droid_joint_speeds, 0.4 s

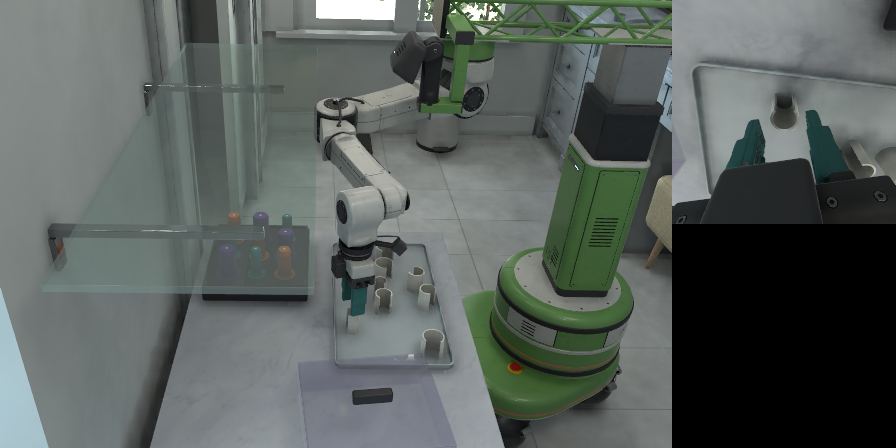R joints -25 89 -95 89 89 -85 96, 609 532 81, 0 0 -100, 31 -95 0, 43. Torso joints 285. Base. Camera 679 1599 929, -2 -85 -53, -100 1 3

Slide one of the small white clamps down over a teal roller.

[0.00, -0.08, -0.05, -0.01, -0.08, 0.05, 0.00, 0.55, 0.000, 0.000, 0.000, 0.000]
